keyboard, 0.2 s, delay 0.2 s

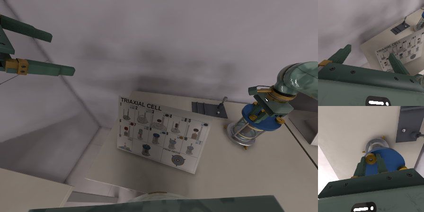R 429 384 286, 0 100 0, 4 0 100, 29. L -246 99 263, 42 57 71, 62 39 -68, 110. Base. Camera 1446, 0 73 68, 100 0 0

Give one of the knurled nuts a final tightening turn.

R> z13
